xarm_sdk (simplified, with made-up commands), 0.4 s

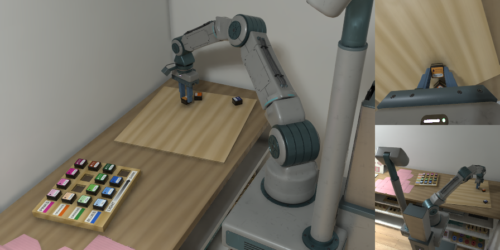R 610 -321 42, 0 0 -100, 96 -29 0, 32. Base. Camera -219 945 877, 46 -70 -54, -85 -52 -5
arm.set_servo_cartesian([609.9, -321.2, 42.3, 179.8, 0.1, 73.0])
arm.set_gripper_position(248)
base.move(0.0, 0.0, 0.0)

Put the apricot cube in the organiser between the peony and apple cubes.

arm.set_servo_cartesian([610.5, -296.4, 81.1, 179.7, 0.2, 71.0])
arm.set_gripper_position(156)
